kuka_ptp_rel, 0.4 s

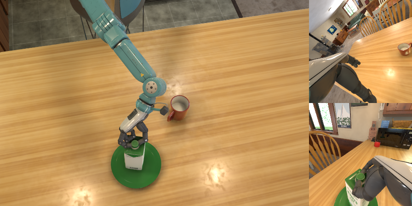R joints -60 146 18 35 97 -69 141, 601 -670 192, 47 -41 -79, -65 -76 1, 11, tips 17 29 106, 18 64 107, 6 45 63. L joints 122 -10 -57 66 63 -115 66, 466 -77 397, 0 0 -100, -100 0 0, 96, tips 15 12 123, 21 -106 124, 4 -106 125. Torso joints 306. Camera 818 -988 1246, -21 42 -88, 85 53 5

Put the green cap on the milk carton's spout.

R: PTP_REL {A1 -2.92, A2 0.07, A3 5.33, A4 -4.61, A5 -2.85, A6 -2.63, A7 -1.42}
R: GRIP(0.0)
L: PTP_REL {A1 0.03, A2 -0.09, A3 0.05, A4 -0.15, A5 -0.09, A6 -0.01, A7 -0.08}
